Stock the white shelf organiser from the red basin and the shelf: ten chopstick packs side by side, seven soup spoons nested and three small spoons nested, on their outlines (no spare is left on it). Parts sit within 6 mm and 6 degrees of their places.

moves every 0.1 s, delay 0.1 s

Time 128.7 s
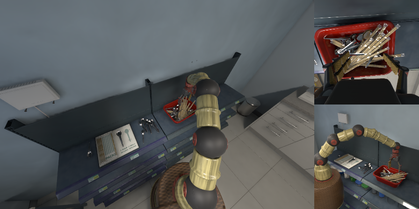C549 R570700432499600500588501547110e558582339

R498499499
R497499498
hold
hold
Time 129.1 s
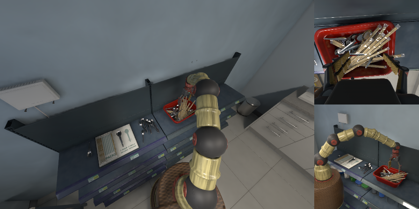C549 R570701432499600500588501547111e557582339

hold
hold
R497498498500494500460
R495499497499488500460
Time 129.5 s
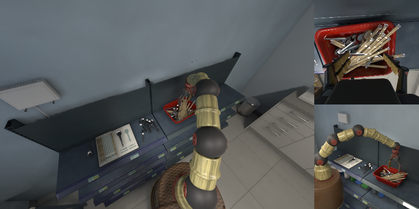C549 R570701432499600500587501549110e557582339

R492500496499481500460
R490501496499476500500
R488501495498473500500
R488502495497471500460
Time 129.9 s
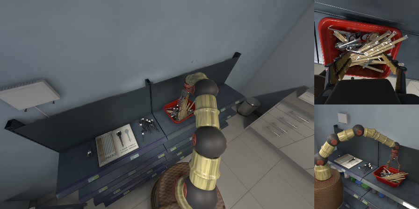C549 R566702431500600497566502575098e555583340

R488502495498470500460
R488502495498469500460
R488501494498469500460
R488501494498470500460
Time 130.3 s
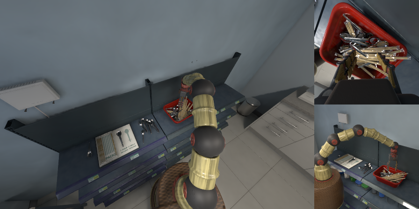C549 R561703429502600494527505596063e553584340

R488502495497470501463
R488502495497470501500
R489502496498469500500
R489502495498469500500
